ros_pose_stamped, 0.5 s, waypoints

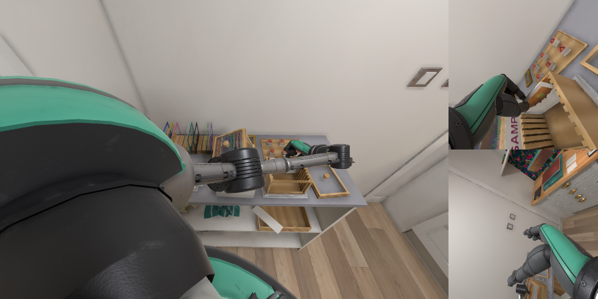R 418 -383 556, 52 86 3, 82 -48 -32, 96, tips 15 -12 123, 21 106 124, 4 106 125, -13 107 122, -28 104 102. L 568 190 135, -23 40 -88, -67 -73 -15, 0, tips 15 -42 124, 16 -55 126, 7 -44 67, -10 -42 59, -20 -39 54. Base. Head 45 46. Camera 57 57 670, 49 49 -72, 71 -71 0
right_pose: {position: {x: 0.4176, y: -0.3833, z: 0.5560}, orientation: {x: -0.653, y: -0.240, z: -0.560, w: 0.448}}
right_gripper: {position: 0.0960}
right_thumb: {thumb_x: 0.0149, thumb_y: -0.0120, thumb_z: 0.1231}
right_index: {index_x: 0.0211, index_y: 0.1056, index_z: 0.1242}
right_middle: {middle_x: 0.0039, middle_y: 0.1063, middle_z: 0.1253}
right_ring: {ring_x: -0.0125, ring_y: 0.1067, ring_z: 0.1216}
right_little: {little_x: -0.0281, little_y: 0.1044, little_z: 0.1022}
left_pose: {position: {x: 0.5683, y: 0.1897, z: 0.1347}, orientation: {x: -0.911, y: 0.336, z: 0.185, w: 0.153}}
left_gripper: {position: 0.0000}
left_thumb: {thumb_x: 0.0150, thumb_y: -0.0417, thumb_z: 0.1243}
left_index: {index_x: 0.0164, index_y: -0.0545, index_z: 0.1256}
left_middle: {middle_x: 0.0066, middle_y: -0.0439, middle_z: 0.0667}
left_ring: {ring_x: -0.0097, ring_y: -0.0417, ring_z: 0.0593}
left_little: {little_x: -0.0205, little_y: -0.0388, little_z: 0.0542}
base: {forward: 0.0000, left: 0.0000, turn_left: 0.000}
head: {pan: 0.786, tilt: 0.809}

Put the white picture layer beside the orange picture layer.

right_pose: {position: {x: 0.4174, y: -0.3832, z: 0.5561}, orientation: {x: -0.653, y: -0.240, z: -0.560, w: 0.448}}
left_pose: {position: {x: 0.5682, y: 0.1900, z: 0.1213}, orientation: {x: -0.911, y: 0.336, z: 0.183, w: 0.152}}
left_thumb: {thumb_x: 0.0152, thumb_y: -0.0484, thumb_z: 0.1219}
left_index: {index_x: 0.0174, index_y: -0.0498, index_z: 0.1241}
left_middle: {middle_x: 0.0066, middle_y: -0.0438, middle_z: 0.0665}
left_ring: {ring_x: -0.0100, ring_y: -0.0411, ring_z: 0.0588}
left_little: {little_x: -0.0199, little_y: -0.0387, little_z: 0.0542}
head: {pan: 0.785, tilt: 0.808}
